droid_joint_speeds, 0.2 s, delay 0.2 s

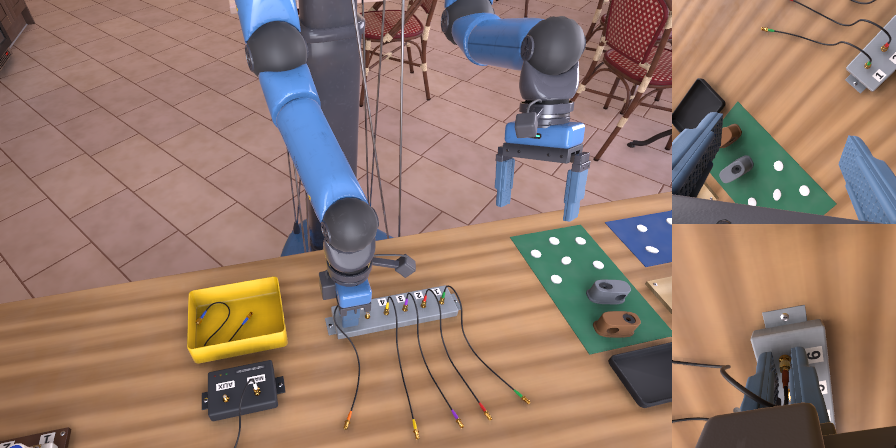R joints -3 20 55 0 -74 101, 534 -192 37, 0 0 -100, -99 13 0, 14. L joints -14 9 102 0 -86 125, 566 99 233, 41 -10 -90, -85 -39 -35, 94. Torso joints 845. Camera 924 -349 688, -66 23 -71, 34 94 -1

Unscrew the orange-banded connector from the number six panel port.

[0.00, 0.00, -0.01, 0.00, 0.00, 0.00, 0.91, 0.00, 0.00, 0.00, 0.00, 0.00, 0.00, 0.00, 0.000]
